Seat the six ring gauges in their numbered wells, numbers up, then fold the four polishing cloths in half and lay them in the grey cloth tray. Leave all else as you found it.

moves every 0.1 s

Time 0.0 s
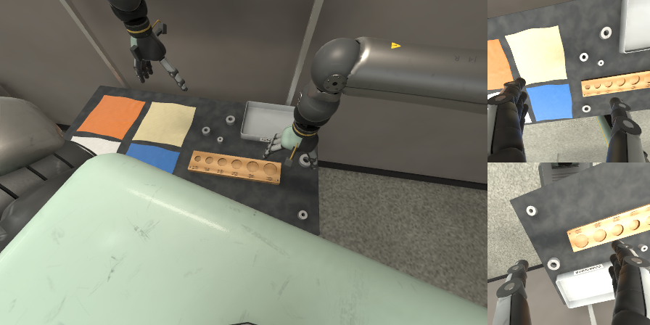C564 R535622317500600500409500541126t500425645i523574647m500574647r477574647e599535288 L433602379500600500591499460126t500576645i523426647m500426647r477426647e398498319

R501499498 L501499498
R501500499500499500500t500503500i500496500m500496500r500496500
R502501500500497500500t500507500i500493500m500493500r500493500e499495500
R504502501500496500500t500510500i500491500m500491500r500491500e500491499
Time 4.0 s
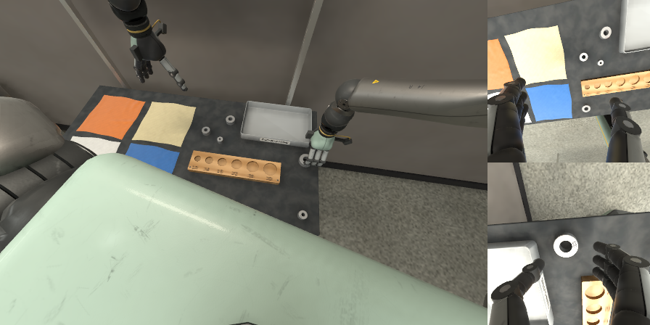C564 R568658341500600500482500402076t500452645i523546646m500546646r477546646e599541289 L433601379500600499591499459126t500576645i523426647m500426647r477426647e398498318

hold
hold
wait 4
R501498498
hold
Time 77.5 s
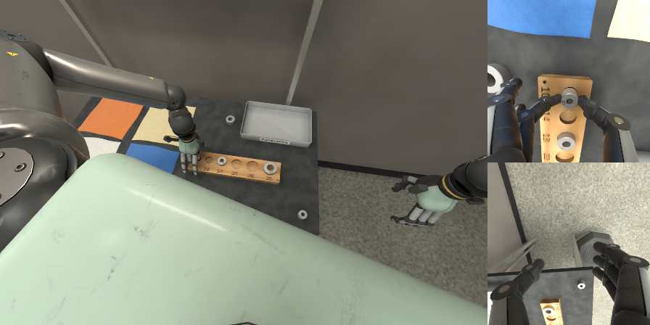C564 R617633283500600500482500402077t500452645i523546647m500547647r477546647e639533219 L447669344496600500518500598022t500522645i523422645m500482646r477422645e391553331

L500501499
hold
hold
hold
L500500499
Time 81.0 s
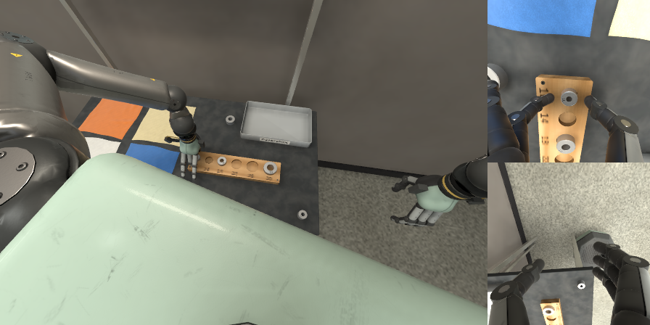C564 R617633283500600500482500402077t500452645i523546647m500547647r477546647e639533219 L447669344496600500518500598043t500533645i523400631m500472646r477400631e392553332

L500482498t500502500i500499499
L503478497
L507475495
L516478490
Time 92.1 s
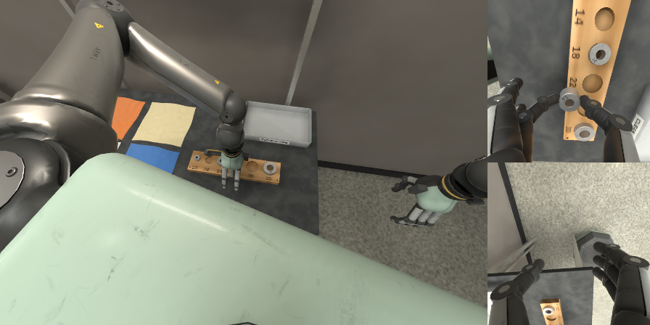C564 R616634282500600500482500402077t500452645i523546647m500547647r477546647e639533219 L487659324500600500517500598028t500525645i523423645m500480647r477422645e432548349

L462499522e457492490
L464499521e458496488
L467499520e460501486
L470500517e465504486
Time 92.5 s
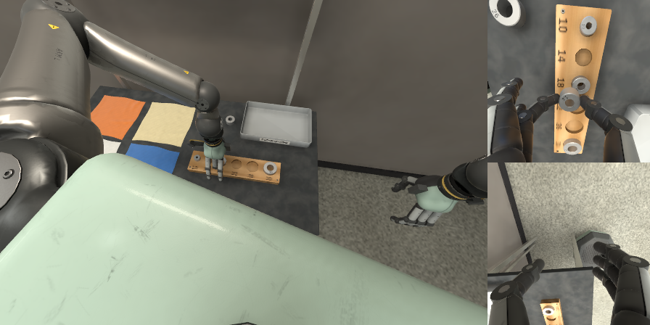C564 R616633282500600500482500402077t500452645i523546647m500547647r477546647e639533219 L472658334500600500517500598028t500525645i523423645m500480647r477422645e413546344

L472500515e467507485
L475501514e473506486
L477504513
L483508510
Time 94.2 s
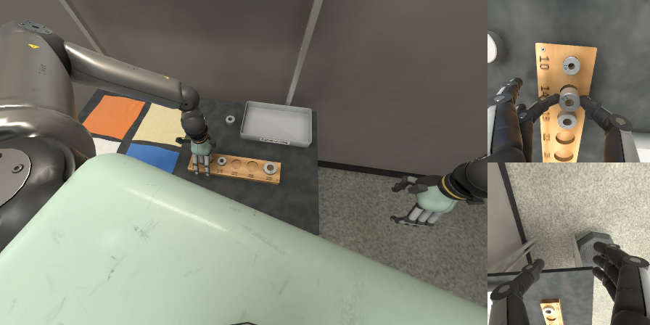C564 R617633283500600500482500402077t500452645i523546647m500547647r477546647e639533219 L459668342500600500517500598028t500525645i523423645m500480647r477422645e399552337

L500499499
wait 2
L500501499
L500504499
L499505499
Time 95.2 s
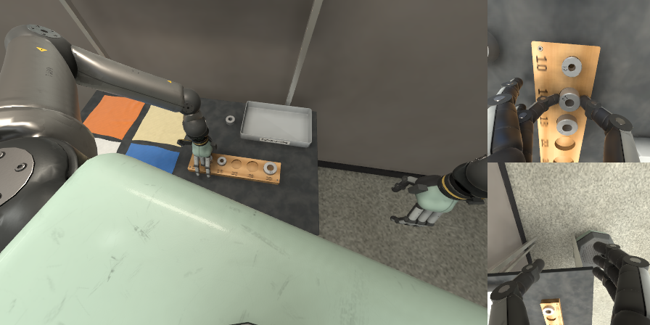C564 R617633283500600500482500402077t500452645i523546647m500547647r477546647e639533219 L460672342500600500517500598028t500525645i523423645m500480647r477422645e401554338

hold
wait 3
L499500499t500492498m500512497
Lt500499500m500501500
Lt500501500m500499500
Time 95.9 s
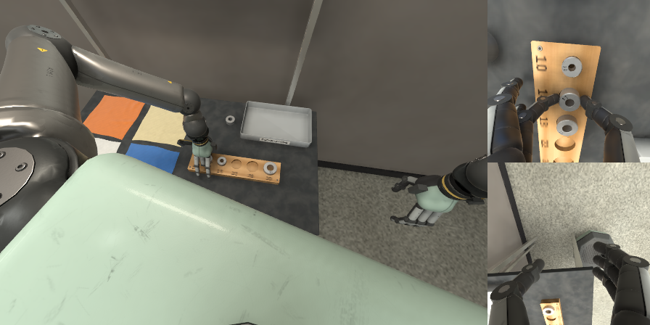C564 R616633283500600500482500402077t500452645i523546647m500547647r477546647e639533219 L459672342500600500517500598030t500526645i523423645m500479647r477422645e401554338

hold
Lt500500499m500499500
Lt500501499m500499500
Lt500505500i500498499m500494500r500498499
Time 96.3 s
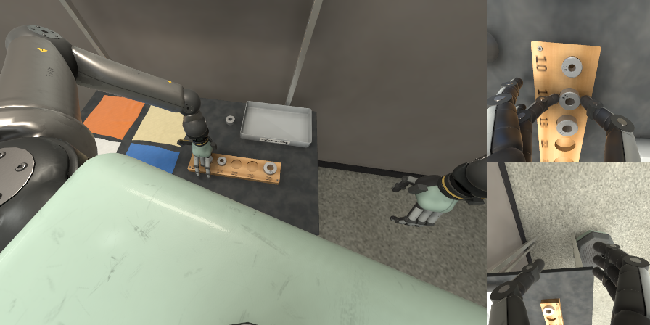C564 R616633283500600500482500402077t500452645i523546647m500547647r477546647e639533219 L459672342500600500517500598032t500528645i523423645m500478647r477422645e401554338

Lt500509500i500487493m500488500r500488494
Lt500511500i500483491m500483500r500486492
L500499499t500511500i500484490m500480499r500486492
Lt500509500i500488491m500481499r500487491
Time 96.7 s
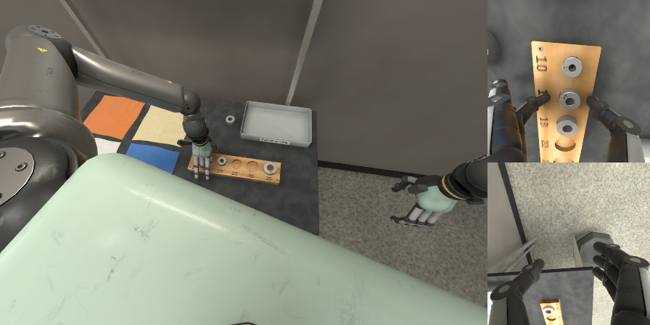C564 R616633283500600500482500402077t500452645i523546647m500547647r477546647e639533219 L459672342500600500517500598061t500539645i523405636m500460646r477407637e401554338

Lt500505500i500493494m500491499r500489492
Lt500502500i500491492m500501500r500493494
Li500492493m500506501r500496496
Li500496496
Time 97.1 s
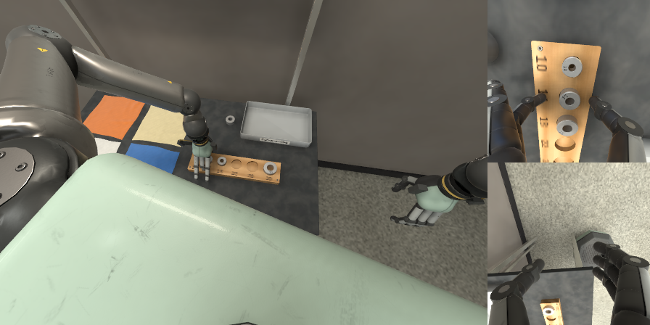C564 R616633283500600500482500402077t500452645i523546647m500547647r477546647e639533219 L459672342500600500517500598066t500542645i523400631m500458646r477401632e401554338

Li500496496r500496496
Lr500496496
Li500496496
hold
hold
Lr500496496
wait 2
L499494499r500496496
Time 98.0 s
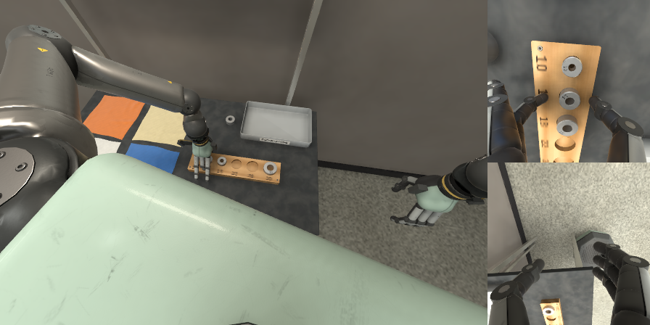C564 R616633283500600500482500402077t500452645i523546647m500547647r477546647e639533219 L459671342500600500517500598064t500542645i523401632m500460647r477402633e401554338

L499487499
L501479502
L503474507
L508477520r500496496e510487506
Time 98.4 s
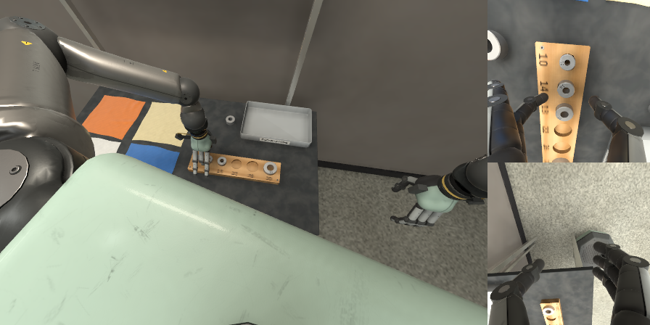C564 R617633283500600500482500402077t500452645i523546647m500547647r477546647e639533219 L461662345501600500517500598064t500542645i523401632m500460647r477402633e399550337

L512484532e518488511
L516491539
L517497541
L517499542r500496496
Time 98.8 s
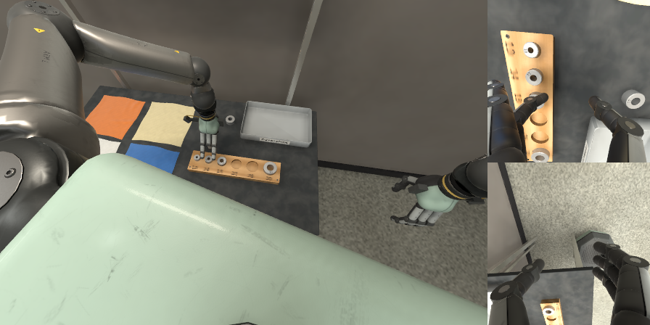C564 R616633283500600500482500402077t500452645i523546647m500547647r477546647e639533219 L468659362500600500517500598064t500542645i523401632m500460647r477402633e407547341

L517499542
L516499542
L516499542
L516499542r500496496e538501512
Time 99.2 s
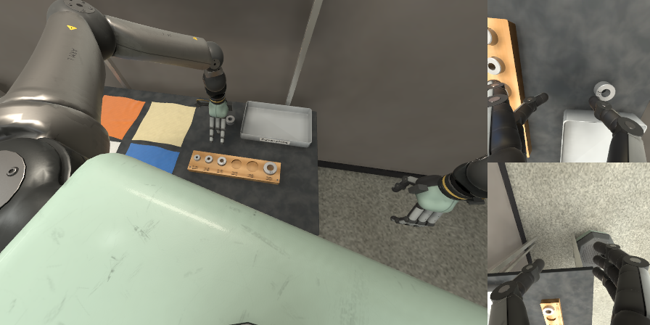C564 R616633282500600500482500402077t500452645i523546647m500547647r477546647e639533219 L476659381500600499517500598064t500542645i523401632m500460647r477403634e420548346

L516499541
L515500537
L512503531
L509507524r500496497
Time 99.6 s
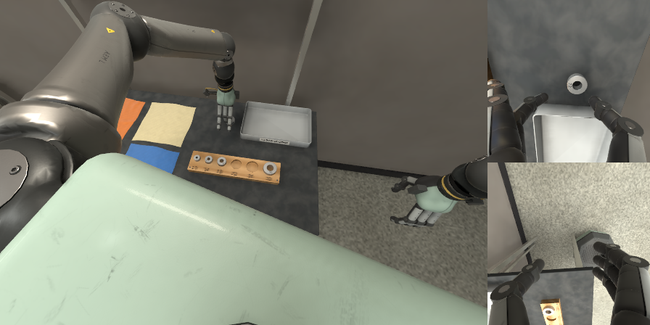C564 R616634282500600500482500402077t500452645i523546647m500547647r477546647e638533218 L482661397500600500517500598064t500542645i523401632m500460647r477403634e436550349

L506510516
L502512507
L500510502r500496496
L499506499
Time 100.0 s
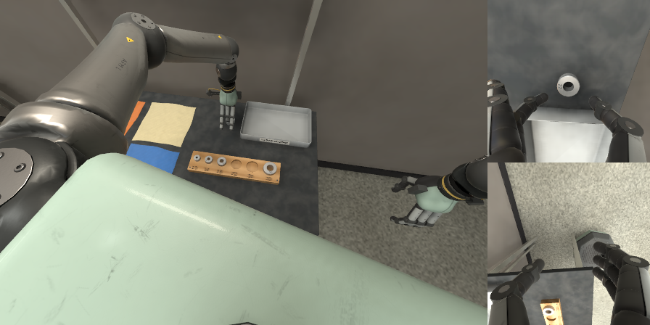C564 R616634282500600500482500402077t500452645i523546647m500547647r477546647e639533218 L483666400500600500517500598064t500542645i523401632m500460647r477400632e443555349

Lr500496497
L499499499r500498498
Lr500497497
hold
hold
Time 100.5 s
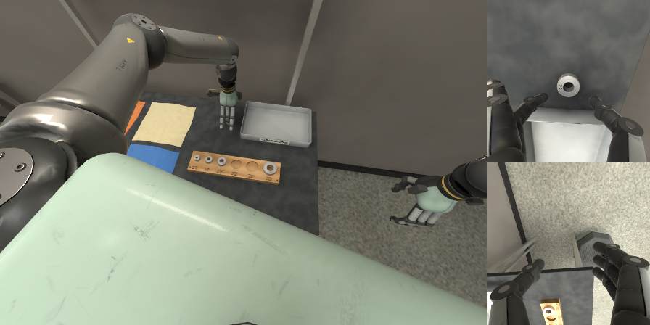C564 R616634282500600500482500402077t500452645i523546647m500547647r477546647e639533218 L483666400500600500517500598064t500542645i523401632m500460647r477398630e443555349

L498505499
L496511498
L496516498
L496518498
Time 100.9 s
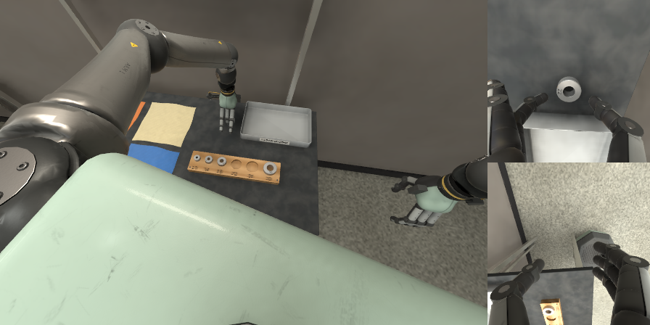C564 R616634282500600500482500402077t500452645i523546647m500547647r477546647e639533218 L482670400500600500517500598064t500542645i523401632m500460647r477397629e444558349

L498517498
L498513499
L499506499
hold
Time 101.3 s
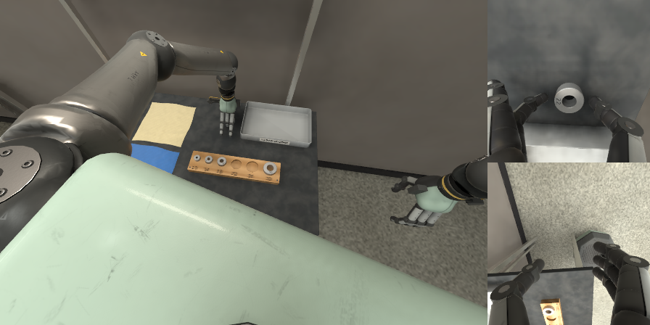C564 R616634282500600500482500402077t500452645i523546647m500547647r477546647e639533218 L482676400500600500517500598064t500542645i523401632m500460647r477397629e446562348

hold
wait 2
Lt500498500i500497497m500502500
L499500499t500495500m500505500
hold
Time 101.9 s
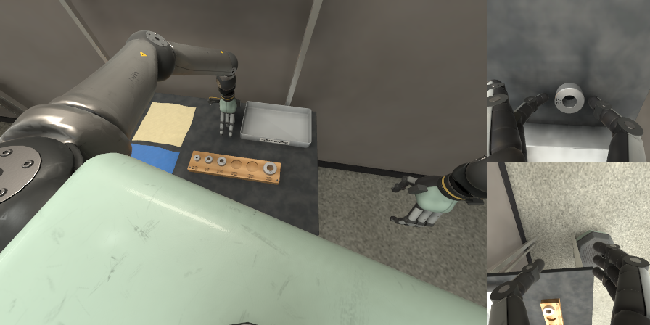C564 R616634282500600500482500402077t500452645i523546647m500547647r477546647e639533218 L482676400500600500517500598061t500540645i523401633m500461647r477397629e446562348

Lt500495500m500505500
Lt500495500i500496496m500505500
Lt500495500m500505500
Lt500495500m500505500
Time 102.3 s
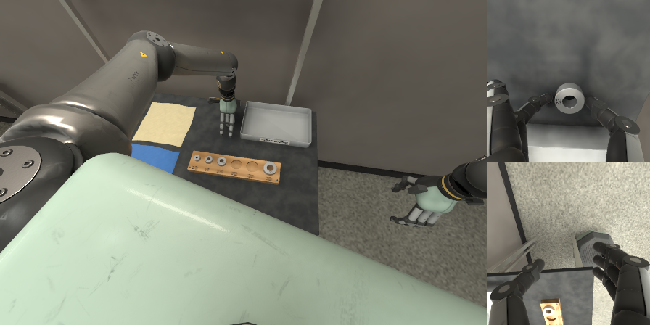C564 R616634282500600500482500402077t500452645i523546647m500547647r477546647e639533218 L482676400500600500517500598050t500535645i523402633m500467647r477397629e446562348

Lt500495500m500505500
Lt500495500m500505500
Lt500501500m500505500
Lt500496499m500506499
Lt500488497i500498498m500518495r500505504
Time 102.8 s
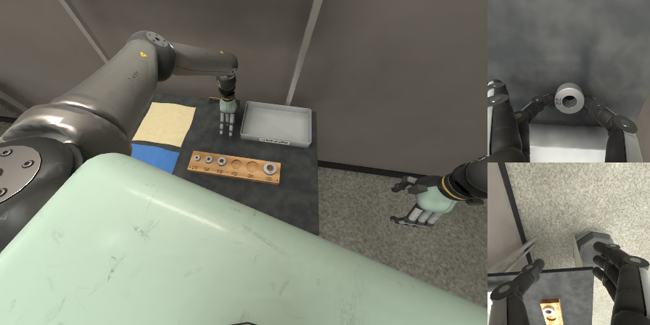C564 R616634282500600500482500402077t500452645i523546647m500547647r477546647e639533218 L482676400500600500517500598043t500533645i523402633m500472647r477397629e446562348

Lt500479494i500501501m500528490r500506505
Lt500477493i500504503m500531488r500506505
Lt500476493i500505504m500532487r500506505
Lt500477493i500505504r500506505
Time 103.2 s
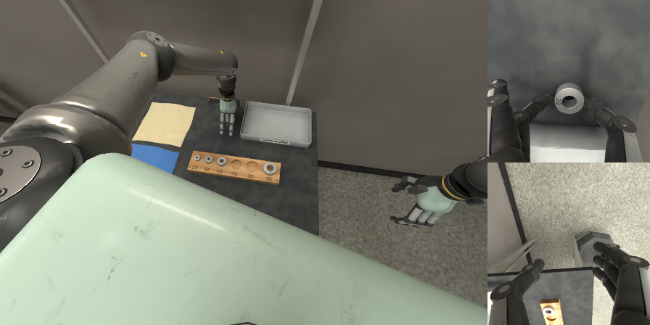C564 R616634282500600500482500402077t500452645i523546647m500547647r477546647e639533218 L482677400500600500517500598040t500530645i523406636m500473646r477404634e446562348

Li500505504r500507505
Lr500507504
Lr500507504
Lr500507504
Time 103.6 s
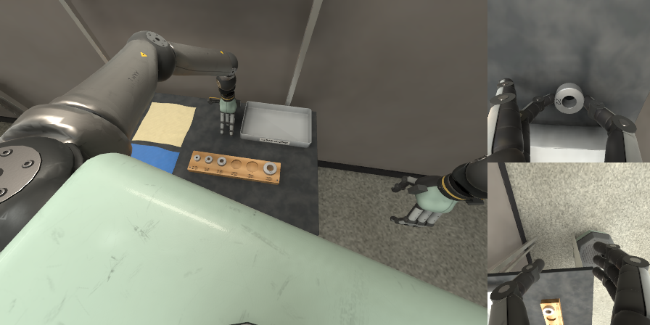C564 R616634282500600500482500402077t500452645i523546647m500547647r477546647e639533218 L482677400500600500517500598039t500530645i523412641m500473646r477413640e446562348

Lr500507504
hold
Lr500505502
hold
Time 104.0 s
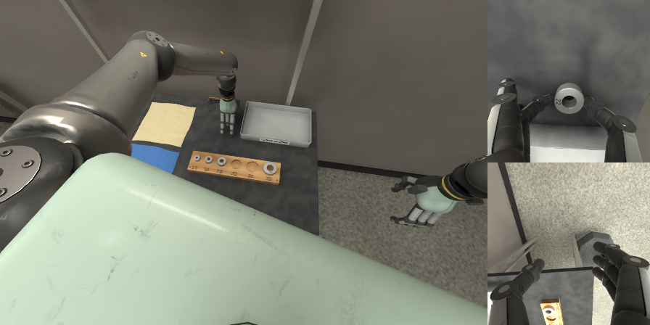C564 R616634282500600500482500402077t500452645i523546647m500547647r477546647e639533218 L482677400500600500517500598039t500530645i523413641m500473646r477421645e446562348

hold
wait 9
L499497498
L499496498
L499493499
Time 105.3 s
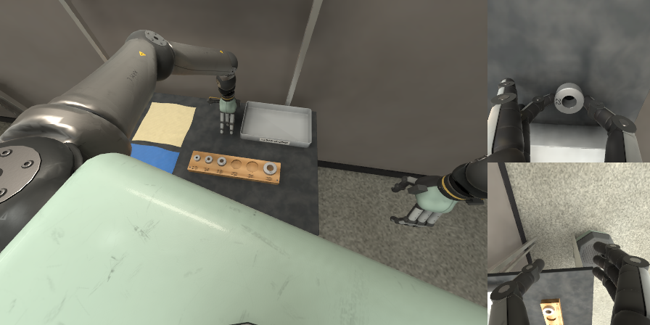C564 R616634282500600500482500402077t500452645i523546647m500547647r477546647e639533218 L482676400500600500517500598039t500530645i523413641m500473646r477422645e445562348

L499492499
L499490499
L499487499
L499484499
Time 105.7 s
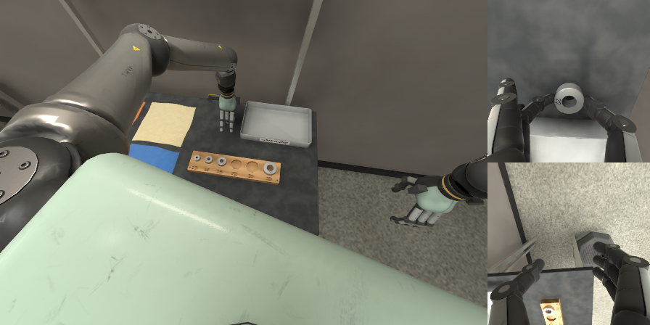C564 R616634282500600500482500402077t500452645i523546647m500547647r477546647e639533218 L482671400500600500517500598039t500530645i523413641m500473646r477422645e444559349

L499482498
L500476492
L501471484
L502477473
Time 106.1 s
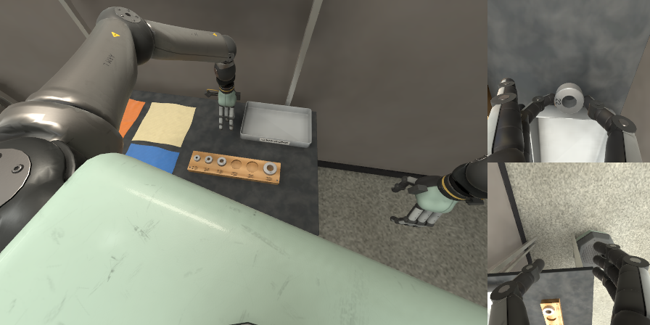C564 R616634282500600500482500402077t500452645i523546647m500547647r477546647e639533218 L482661395500600501517499598039t500530645i523413641m500473646r477422645e437552349

L504486463e483487500
L505494458
L505498457
L505499457
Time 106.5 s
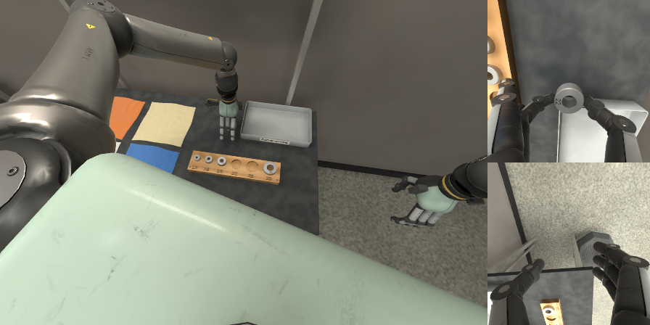C564 R616633282500600500482500402077t500452645i523546647m500547647r477546647e639533218 L485659377500600501517499598039t500530645i523413641m500473646r477422645e429548348

L505499457
L505499457
L505499457
L505499457
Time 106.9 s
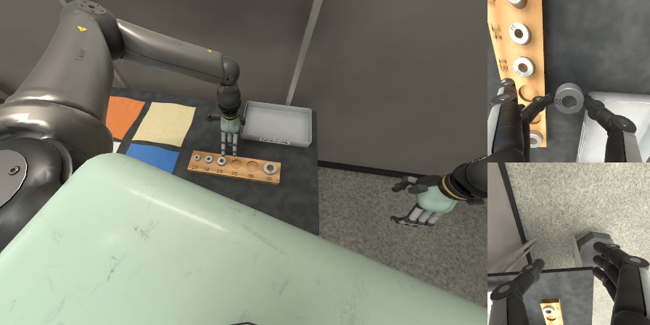C564 R616633282500600500482500402077t500452645i523546647m500547647r477546647e639533218 L487659359500600500517499598039t500530645i523413641m500473646r477422645e425549347

L505499458
L505500461e505502501
L505501465e509501502
L504505470e507504502
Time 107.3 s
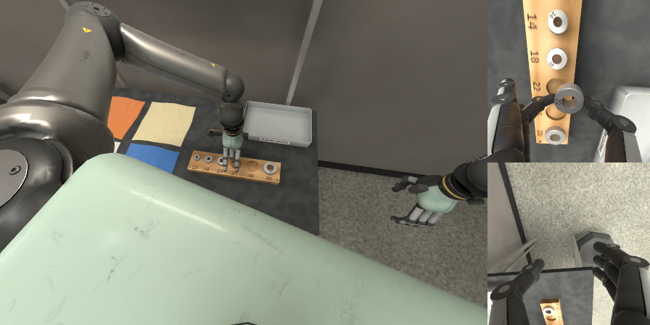C564 R616633282500600500482500402077t500452645i523546647m500547647r477546647e639533219 L489659342500600500517500598039t500530645i523413641m500473646r477422645e426549348

L502509476
L501512484
L500514491
L499512497
